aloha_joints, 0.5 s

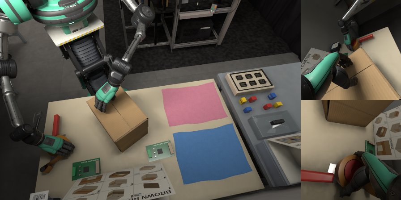R joints 10 38 -7 72 58 -67 -56, 426 -401 830, -17 -18 -97, 69 68 -24, 96, tips 15 -16 121, 21 119 117, 4 112 122, -13 107 121, -28 103 103. L joints 59 15 -69 77 81 -63 -39, 457 -87 1007, -1 -1 -100, -2 100 -1, 46, tips 16 -18 124, 21 -77 125, 4 -80 125, -12 -83 121, -27 -85 110. Torso joints 417. Base. Camera 906 -169 1711, -41 31 -86, 60 80 0
[1.026, 0.270, -1.210, 1.340, 1.410, -1.096, -0.683, 0.47, 0.016, -0.018, 0.124, 0.021, -0.077, 0.125, 0.004, -0.080, 0.125, -0.012, -0.083, 0.121, -0.027, -0.085, 0.110, 0.177, 0.660, -0.124, 1.251, 1.005, -1.166, -0.973, 1.00, 0.015, -0.016, 0.121, 0.021, 0.119, 0.117, 0.004, 0.112, 0.122, -0.013, 0.107, 0.121, -0.028, 0.103, 0.103, 0.417, 0.000, 0.000, 0.000]

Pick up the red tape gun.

[1.019, 0.266, -1.217, 1.321, 1.406, -1.091, -0.695, 0.57, 0.015, -0.012, 0.125, 0.021, -0.081, 0.125, 0.004, -0.082, 0.125, -0.012, -0.083, 0.121, -0.027, -0.085, 0.110, 0.185, 0.657, -0.127, 1.241, 1.005, -1.166, -0.976, 0.93, 0.016, 0.028, 0.124, 0.020, 0.095, 0.123, 0.005, 0.096, 0.124, -0.012, 0.103, 0.122, -0.028, 0.107, 0.100, 0.416, 0.000, 0.000, 0.000]
